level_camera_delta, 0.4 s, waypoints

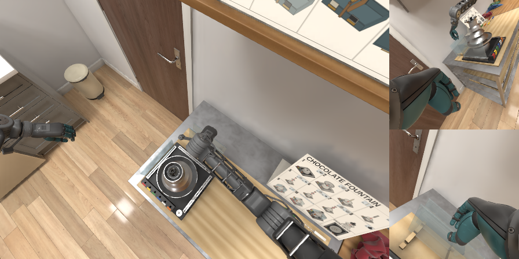R 56 796 269, -1 100 -1, 54 1 84, 17, tips 15 31 124, 21 63 125, 4 63 125, -12 63 122. L -582 722 240, 0 100 -1, -94 -1 -35, 14, tips 15 -32 124, 21 -61 125, 4 -61 125, -13 -61 122. Base. Head 0 68. Camera 984, 0 93 37, 100 0 0

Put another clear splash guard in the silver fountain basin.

R500514500500500500499t500500500i500500500m500500500r500501500 L500500500500502500501t500500500i500500500r500500500 B500500500 E499500
